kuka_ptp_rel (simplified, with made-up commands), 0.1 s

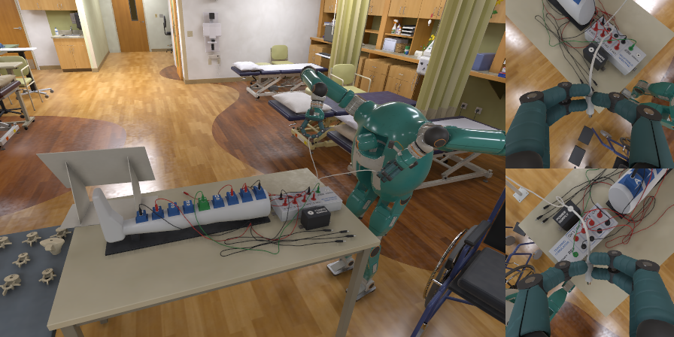R joints 123 73 -89 119 -75 63 -57, 439 -103 345, 32 28 -91, 64 -77 -1, 2, tips 0 -11 128, 12 8 130, -12 9 130. L joints 103 109 -81 117 -54 61 -118, 418 308 347, 34 -47 -82, -82 -58 0, 2, tips 0 11 128, 12 -8 129, -12 -9 129. Torso joints 476. Base. Camera 1295 944 912, -40 -77 -49, -89 45 2

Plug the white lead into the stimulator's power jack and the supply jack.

R: GRIP(0.0)
L: GRIP(0.0)
